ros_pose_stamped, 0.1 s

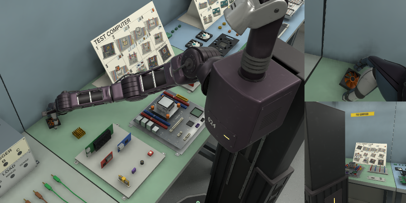R 456 -597 11, 26 -2 -97, -7 -100 0, 66, tips 13 0 104, 19 79 106, 5 79 106, -8 34 55, -18 33 50. Base. Camera 590 372 1043, -38 -58 -72, -84 54 0
pose: {position: {x: 0.4559, y: -0.5975, z: 0.0105}, orientation: {x: 0.991, y: -0.032, z: 0.132, w: 0.005}}
gripper: {position: 0.0660}
thumb: {thumb_x: 0.0126, thumb_y: 0.0002, thumb_z: 0.1045}
index: {index_x: 0.0195, index_y: 0.0787, index_z: 0.1056}
middle: {middle_x: 0.0049, middle_y: 0.0788, middle_z: 0.1055}
ring: {ring_x: -0.0083, ring_y: 0.0337, ring_z: 0.0554}
little: {little_x: -0.0182, little_y: 0.0328, little_z: 0.0501}
base: {forward: 0.0000, left: 0.0000, turn_left: 0.000}

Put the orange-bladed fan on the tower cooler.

pose: {position: {x: 0.4548, y: -0.5975, z: 0.0065}, orientation: {x: 0.991, y: -0.032, z: 0.132, w: 0.004}}
gripper: {position: 0.0657}
thumb: {thumb_x: 0.0126, thumb_y: 0.0000, thumb_z: 0.1044}
middle: {middle_x: 0.0050, middle_y: 0.0786, middle_z: 0.1055}
ring: {ring_x: -0.0083, ring_y: 0.0339, ring_z: 0.0554}
little: {little_x: -0.0181, little_y: 0.0329, little_z: 0.0502}
